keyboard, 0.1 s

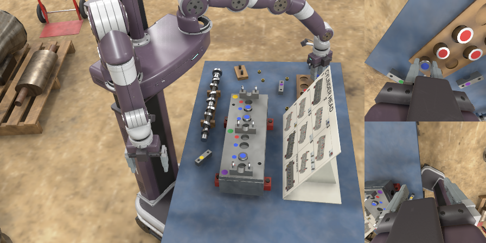R -219 965 804, 0 100 -1, -100 0 6, 94. L 467 1159 1418, 0 100 0, -89 0 -45, 32. Base. Camera 1196, -8 69 72, 99 12 0

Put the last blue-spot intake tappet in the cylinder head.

L> a1 r12 x11
